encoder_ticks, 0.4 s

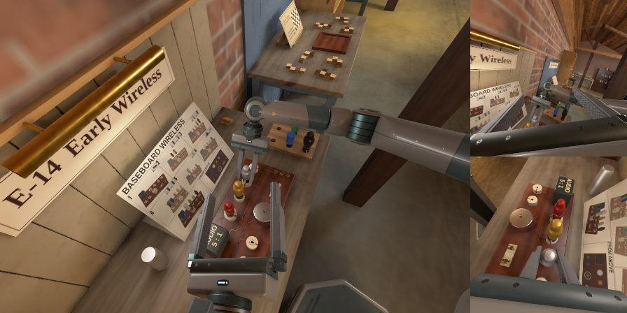R joints 57 28 -52 69 -93 91 -78, 676 -154 89, -17 49 -86, 95 33 0, 36. L joints 47 49 -47 142 39 -36 -121, 533 35 416, 54 -84 -7, -76 -52 40, 128. Torso joints 829. Base. Camera 405 170 800, 41 -43 -81, -78 -62 -7
2699,2371,1454,2837,985,3081,1162,36,2588,2608,1514,3662,2495,1633,673,128,829,0,0,2048

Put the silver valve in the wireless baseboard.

2689,2364,1448,2814,978,3066,1141,26,2589,2607,1513,3660,2496,1634,672,128,829,0,0,2048
